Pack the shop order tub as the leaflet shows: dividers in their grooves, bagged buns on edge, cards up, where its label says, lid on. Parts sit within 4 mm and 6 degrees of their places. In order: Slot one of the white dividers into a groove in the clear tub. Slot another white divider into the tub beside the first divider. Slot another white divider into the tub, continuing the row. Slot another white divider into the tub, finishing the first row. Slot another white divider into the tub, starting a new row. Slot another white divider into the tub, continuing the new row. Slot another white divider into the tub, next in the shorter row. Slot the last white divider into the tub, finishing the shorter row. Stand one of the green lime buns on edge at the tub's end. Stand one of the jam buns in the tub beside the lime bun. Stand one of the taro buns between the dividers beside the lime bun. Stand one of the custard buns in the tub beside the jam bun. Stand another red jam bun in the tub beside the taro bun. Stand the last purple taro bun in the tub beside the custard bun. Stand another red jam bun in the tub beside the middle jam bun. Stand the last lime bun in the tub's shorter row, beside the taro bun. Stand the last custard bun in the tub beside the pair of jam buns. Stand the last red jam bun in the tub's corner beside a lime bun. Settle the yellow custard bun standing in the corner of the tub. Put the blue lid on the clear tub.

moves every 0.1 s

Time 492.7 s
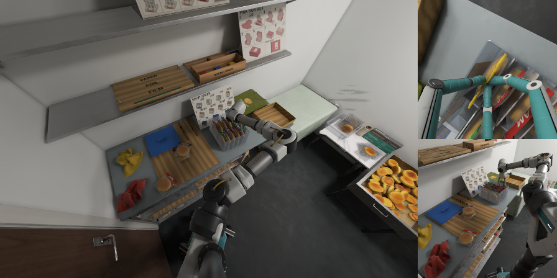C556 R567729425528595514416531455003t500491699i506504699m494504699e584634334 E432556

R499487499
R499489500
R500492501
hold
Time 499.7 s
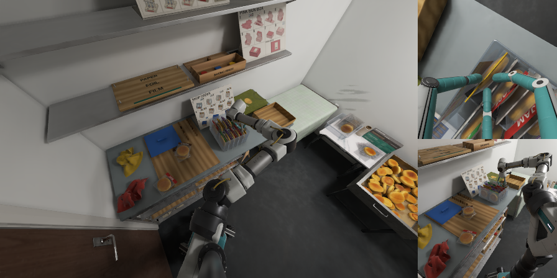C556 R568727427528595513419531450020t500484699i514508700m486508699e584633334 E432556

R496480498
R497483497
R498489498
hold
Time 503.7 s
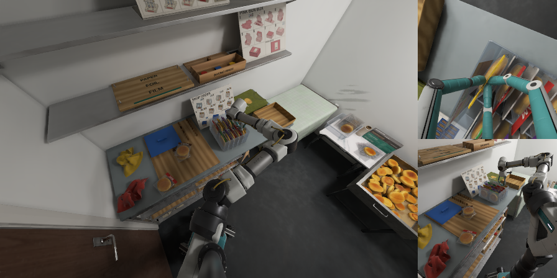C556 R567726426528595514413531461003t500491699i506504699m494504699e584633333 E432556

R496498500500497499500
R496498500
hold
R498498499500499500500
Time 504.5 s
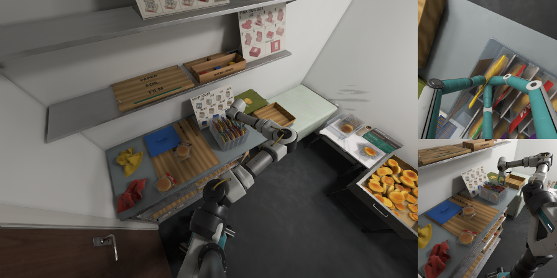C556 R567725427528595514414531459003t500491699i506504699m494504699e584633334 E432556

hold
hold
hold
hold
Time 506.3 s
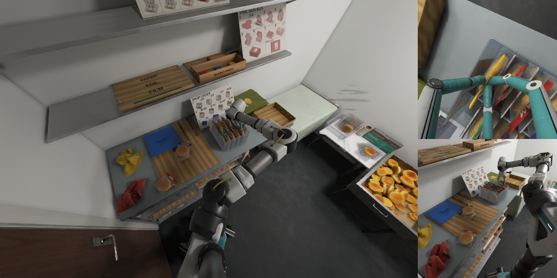C556 R567725427528595514414531459003t500491699i506504699m494504699e584633334 E432556

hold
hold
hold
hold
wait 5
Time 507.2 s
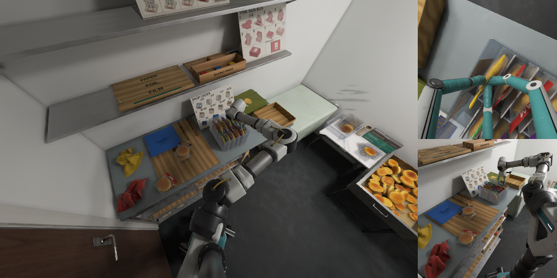C556 R567725427528595514414531459003t500491699i506504699m494504699e584633334 E432556

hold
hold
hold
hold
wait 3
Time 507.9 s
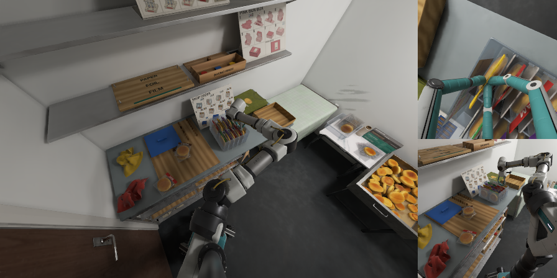C556 R567725427528595514414531459003t500491699i506504699m494504699e584633334 E432556

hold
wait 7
R500499499499499500500
R500499499499498500500
R500499499499497499500
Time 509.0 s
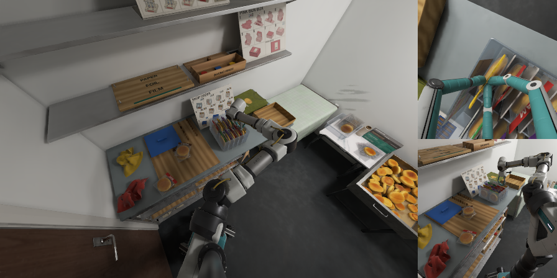C556 R567725427528595514415531458003t500491699i505504699m494504699e584633334 E432556

R500499499499497499500
R501499499499497499500
R501499499499497500500
R500501499500498500500
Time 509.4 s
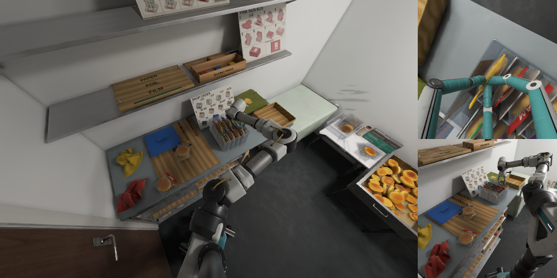C556 R567726427528595514417531454003t500491699i505504699m494504699e584633334 E432556

R500502499
R499504499
R499505499
R498505498
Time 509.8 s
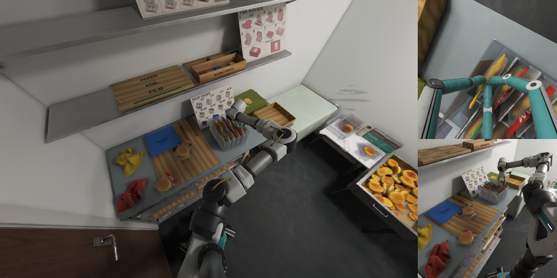C556 R567727427528595514417531454003t500491699i505504699m494504699e584633334 E432556

R498504498
R497502498
R497501498
hold
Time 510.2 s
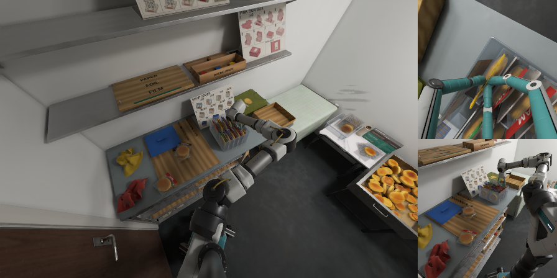C556 R567729427528595514417531454003t500491699i505504699m494504699e583633334 E432556

hold
hold
hold
hold
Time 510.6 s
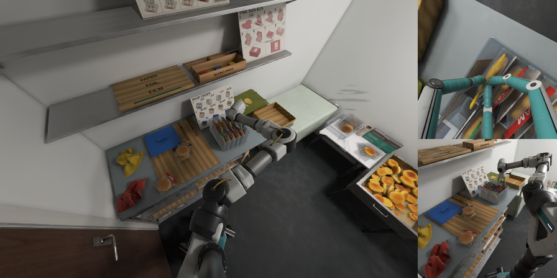C556 R567729427528595514417531454003t500491699i505504699m494504699e583633334 E432556

hold
Rt500501500i501499500m500499500
Rt500497500i505502500m496502500
Rt500494501i508504501m493504501
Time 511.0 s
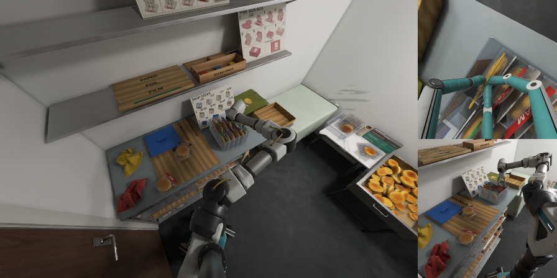C556 R567729427528595514417531454005t500490699i506504699m493505699e583633334 E432556

Rt500493500i508504501m493504501
Rt500496500
hold
Rm499500500
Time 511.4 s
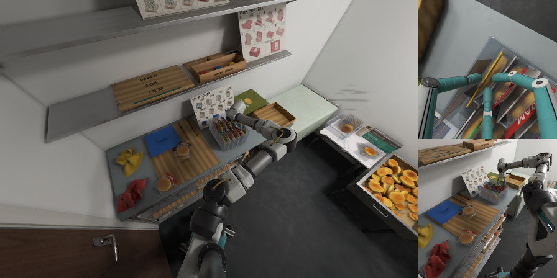C556 R567729427528595514417531454020t500484699i514508700m487508700e584633334 E432556

hold
hold
hold
R499497499
R499495499
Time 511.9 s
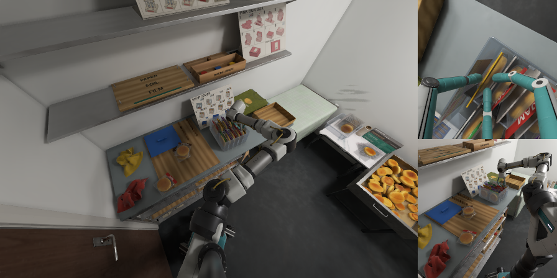C556 R567729427528595514417531454020t500484699i514508700m486508700e584633334 E432556

R498491498
R498486498
R497482497e500503501
R497480497e499501502
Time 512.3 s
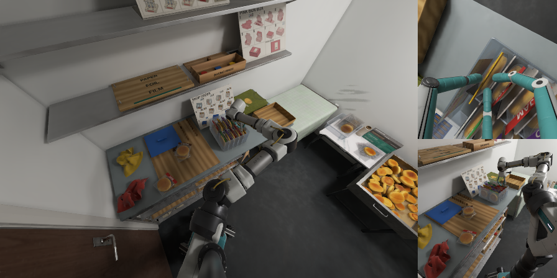C556 R566725426528595514417531454020t500484699i514508700m486508700e584632334 E432556

R497485498e499502502
hold
R499496499
hold
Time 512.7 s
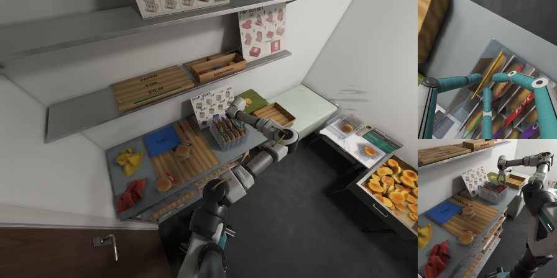C556 R566722426528595514417531454020t500484699i514508700m486508700e584632333 E432556

hold
hold
Re499506504
Re502516504
Re504527504
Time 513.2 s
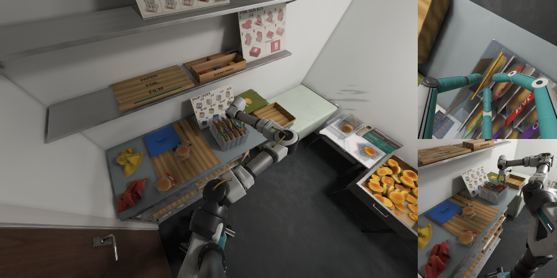C556 R566722426528595514417531454020t500484699i514508700m486508700e585634333 E432556

Re505534504
Re504535504
Re503535504
Re501536505
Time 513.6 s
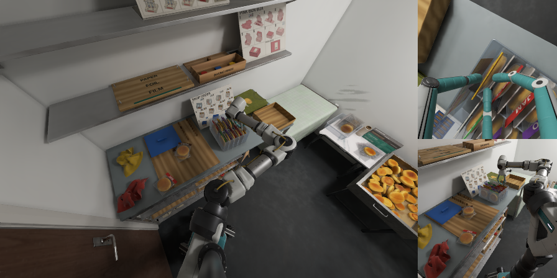C556 R566722426528595514417531454020t500484699i514508700m486508700e587645333 E432556

Re500535504
Re498529505
hold
hold
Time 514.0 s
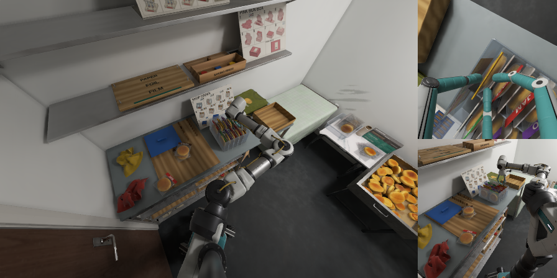C556 R566721426528595514417531454020t500484699i514508700m486508700e588654333 E432556

hold
R498497499
R496488497500501500500t500494500i505503500m495503500
R491479495500504501500t500488500i510506500m490506500
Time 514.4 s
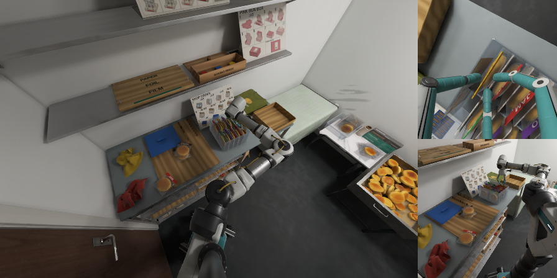C556 R565719426528595514417531454026t500480699i517510700m483510700e588654333 E432556

R478478488500510503500t500484500i514508500m486508500
R463483481501517504500t500483500i515508500m485509500e493492510
R450491475501522505500t500484500i515509500m485509500e490484513
R443497471501526506500t500484500i515509500m485509500e488481515
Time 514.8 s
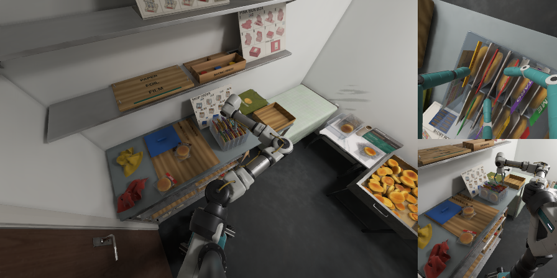C556 R553715420526596510408527472070t500458699i536521700m465521700e586651335 E432556

R440501468500528506500t500488500i511507500m489506500e486485517
R439502468500529506500e484486519
R439503468499529506500m497501500e483490520
R438503468499529506500e481496522
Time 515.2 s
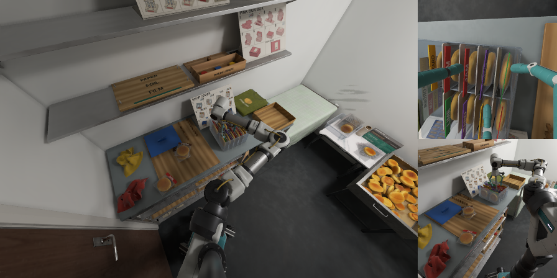C556 R532716409521598503402521505089t500449699i544526700m456525700e582646340 E432556

R438503468499530505500e480503523
R439504468499530504500e480507523
R440505467499530504500
R441506466499531504500
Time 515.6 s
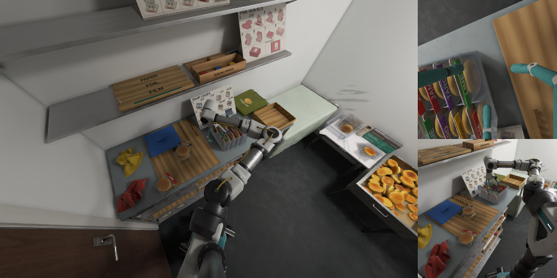C556 R510718398516599495409517538089t500449699i544526700m456525700e576647347 E432556

R442507465499532503500
R442507464499532503500
R443509463499532502500
R444510462499533502500e477508519
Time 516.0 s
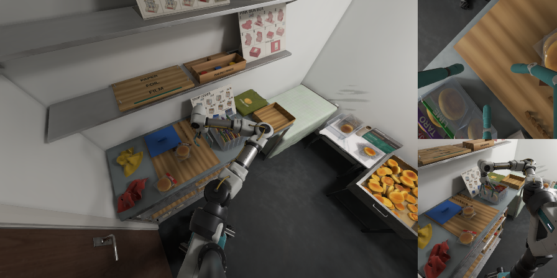C556 R490721386511599490429515569089t500449699i544526700m456525700e568648355 E432556

R445511461499534502500
R445512461499534502500
R446514459499535502500
R447515458499535501500
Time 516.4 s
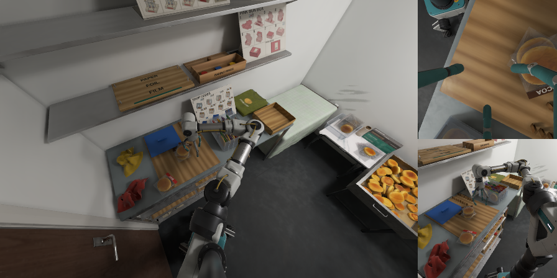C556 R473726374505599486457514589089t500449699i544526700m456525700e559651362 E432556

R449516458499536501500
R450517457499536501500
R451518457498536501500
R451519456498537501500
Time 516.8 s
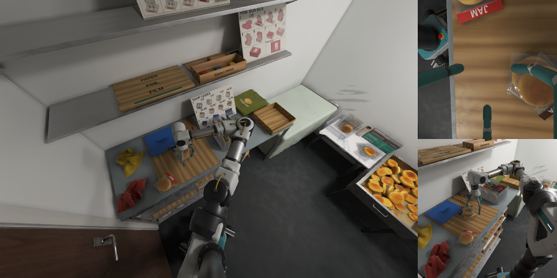C556 R453733358498599484503516599089t500449699i544526700m456525700e548653368 E432556

R452520455498537501500
R453520455498537501500
R454520455497536501500
R457520457497535502500
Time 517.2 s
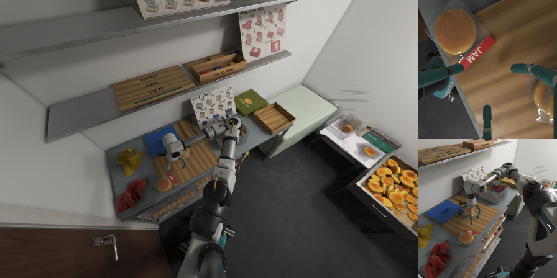C556 R436740344491598484544518588089t500449699i544526700m456525700e534658373 E432556

R464517463497530501500
R473512471497523501500
R484506483498514501500
hold
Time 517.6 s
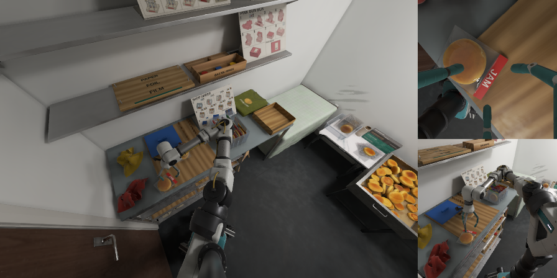C556 R427744335486598484564521574089t500449699i544526700m456525700e524662375 E432556

R498500496
hold
hold
R501499499
hold
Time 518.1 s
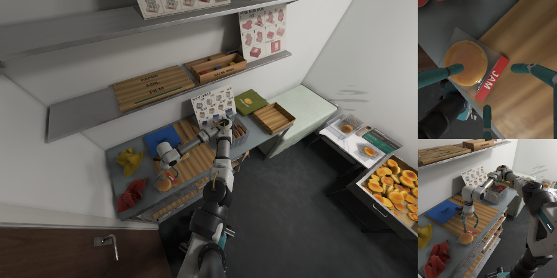C556 R427744335486598484565521573089t500449699i544526700m456525700e523663375 E432556

hold
R502499499
hold
R502499499
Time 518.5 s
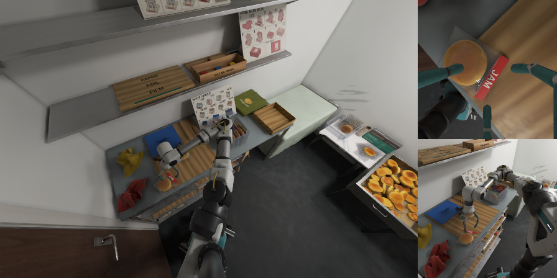C556 R427745335486598484565521573089t500449699i544526700m456525700e524662375 E432556

hold
R501499499
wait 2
R504508498501500499500
R507516498502501498500
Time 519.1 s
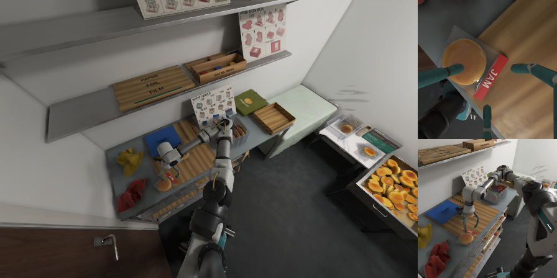C556 R428746335486598485565521573089t500449699i544526700m456525700e524662375 E432556

R506522497502501498500
R503522497502500498500
R501520498e497502501
R500517498
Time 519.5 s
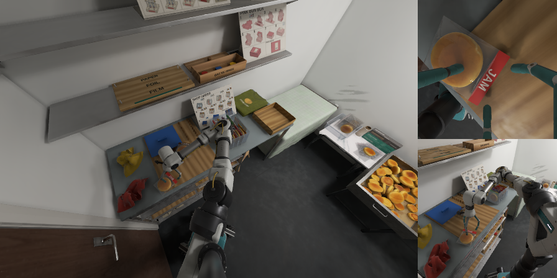C556 R429754335489598486566518573089t500449699i544526700m456525700e522665375 E432556

R499510497
R498505495
R497502494
R497502494500500501500
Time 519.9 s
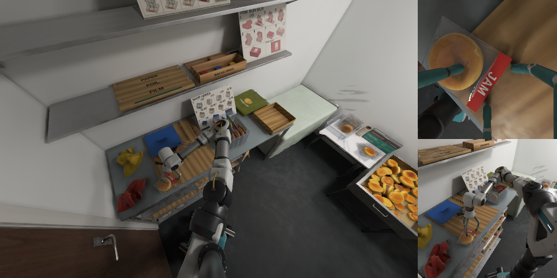C556 R428755334488598486565518573089t500450699i544526700m456525700e521665376 E432556

R497501494
R498501494499501501500
hold
Rt500497501
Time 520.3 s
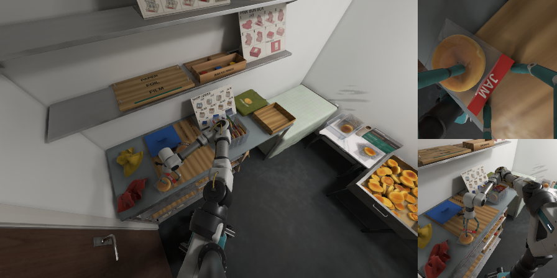C556 R427756333487598485566520573088t500451699i544526700m456525700e520665376 E432556

Rt500496501
Rt500495501
hold
Rt500495500
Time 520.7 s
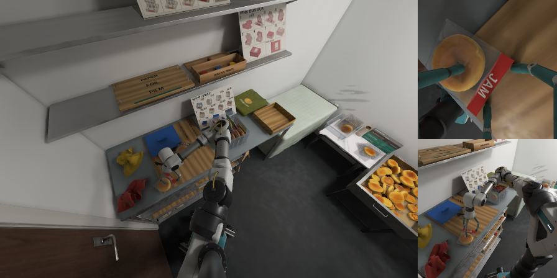C556 R427756333486598485566520573088t500450700i544526700m456525700e520665375 E432556

R499500496499500501500t500505500i496497500m505498500
R500499493495501505500t500511500i491494500m510495500
R501498493490501509500t500512500i490494500m510494500
R502495495486501512500t500512500i490494500m510494500
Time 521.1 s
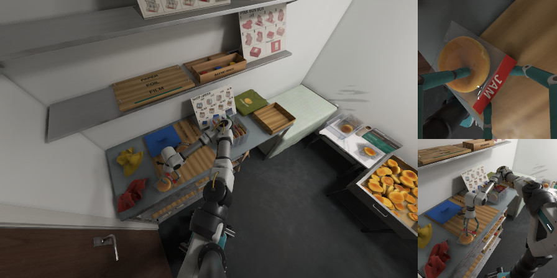C556 R427755331480595478565530570066t500462699i535520700m465521700e524664375 E432556

R504494499484501514500t500512500i489494500m511494500
R505495503483501515500t500512500i489494500m511494500
R506497505485500514500t500512500i489493500m511493500
R505499506489500511500t500512500i489493499m511493499
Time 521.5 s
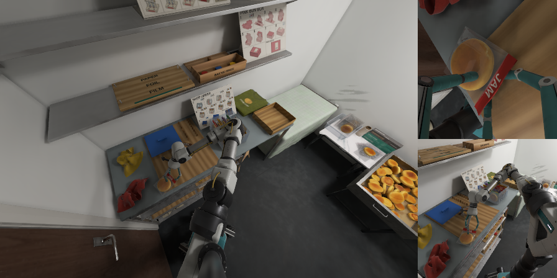C556 R427753331465585461558552562036t500478700i522513700m478513700e536659372 E432556

R504500505494500507500t500512500i489493500m511493500
R503501503t500512500i489493500m511493500
R503501502t500506499i489494499m510494499
R502500500t500506499i493496499
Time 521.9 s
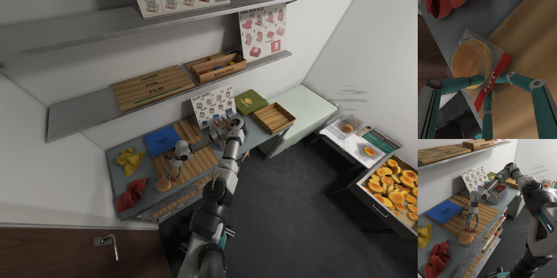C556 R428754332461582458556557560013t500488700i511507700m489507700e540658371 E432556

Rt500505499i495497498m505497498
Rt500507498i494496497m506496497
R500494497t500506498i494496497
R499486496
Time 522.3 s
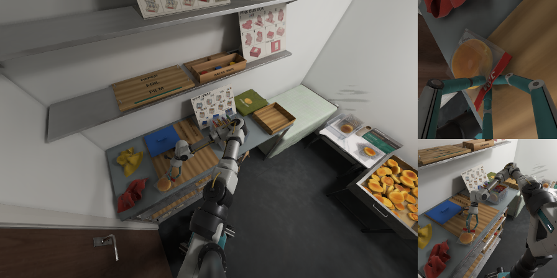C556 R428753332461582458556557560007t500491699i508506699m491505699e540658371 E432556

R498474496501500498500
R499462498502500494500m504497499
R503454504504498489500
R510450513507497482500
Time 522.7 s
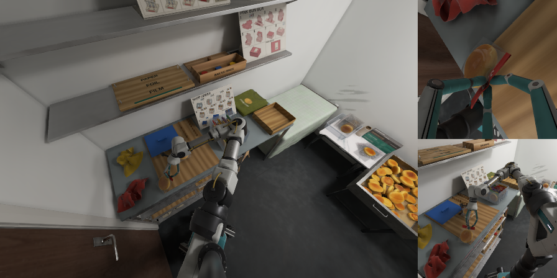C556 R429741333468586460560551562004t500492699i507505698m493505699e541656371 E432556

R517450521509494479500
R523452526510491478500
R528454529510487483500t500503499m502498499
R533456531509483488500
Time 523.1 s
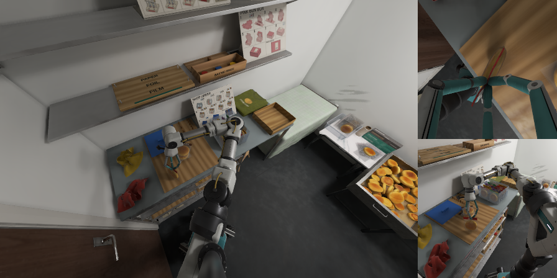C556 R438726343492595469561529573001t500493699i505504698m494504698e535656373 E432556

R537458533508479495500
R541460533506474500500
R543461534505471504500
R544461534504470506500
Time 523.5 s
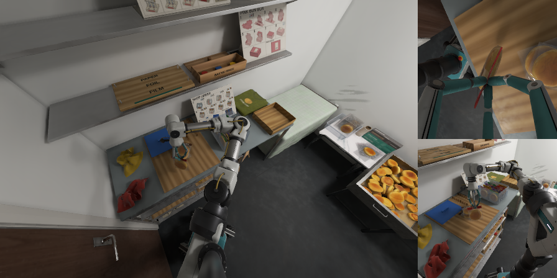C556 R452713355500597475536524590002t500493699i505504698m494505698e542653370 E432556

R544462533504469507500e537496485
R544462533504469507500e532499485
R544463533504468507500
R544464534504468506500
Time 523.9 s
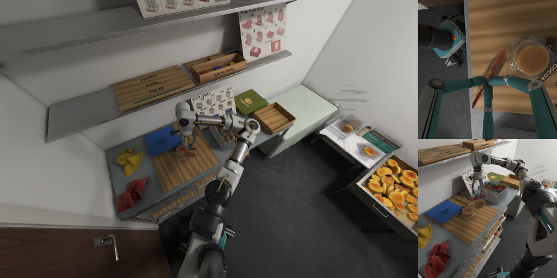C556 R467700367499598479499521598002t500492699i506505698m495505698e554652365 E432556

R545466535504468505500
R545467536504468504500e523496486
R545470538505468504500e522487485
R545473539505468503500e521479484
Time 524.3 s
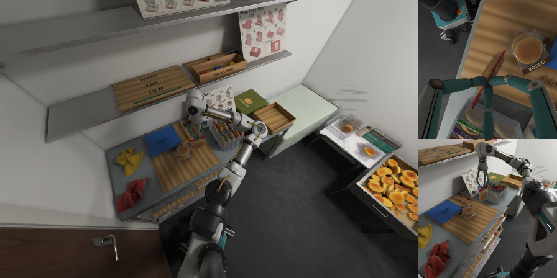C556 R482690380500599484462515591002t500492699i506504698m495505698e561650360 E432556

R546477541505468502500e520474483
R546480542505467501500i498498499e518469482
R546483543506467500500e517468481
R545486544506468499500e513464481
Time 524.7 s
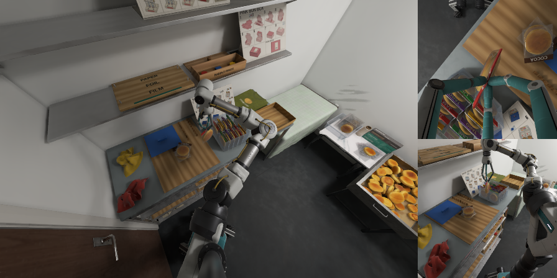C556 R498684396503599490430509571002t500492699i506504698m495505698e568641354 E432556

R544490545506469498500e509462482
R544494546505469497500e504460484
R543497547505469496500e499460486
R543499548505470495500e494463489
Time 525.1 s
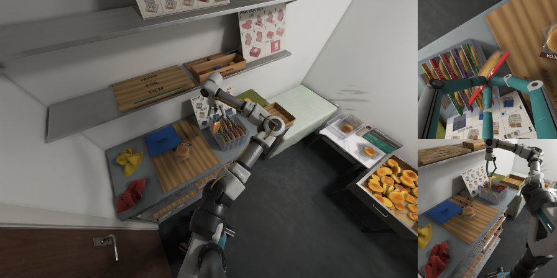C556 R514683412509600497410509542002t500492699i505505698m494504698e570627348 E432556

R543501548505470495500e493477496
R542502548505470494500
R543503548504470493500
R543504548504471492500
